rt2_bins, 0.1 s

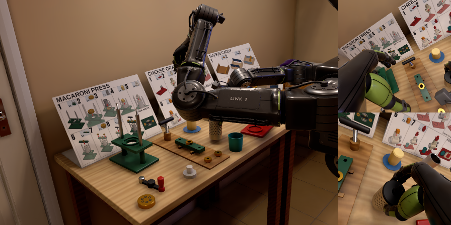R 545 -10 98, 2 18 -98, 96 -27 -3, 47, tips 15 16 125, 24 79 125, 6 78 125, -9 40 59, -21 39 54. L 535 134 341, -1 -11 -99, -100 -5 2, 91, tips 15 6 124, 23 -98 125, 6 -101 125, -10 -40 66, -22 -39 60. Base. Camera -205 918 611, 69 -62 -36, -69 -72 -8

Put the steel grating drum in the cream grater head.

0 129 125 135 140 136 127 168 128 128 128 128 128 128 128 128 128 128 128 128 128 128 128 127 122 128 115 130 134 38 128 133 127 128 126 127 128 126 128 128 128 129 128 128 129 128 128 128
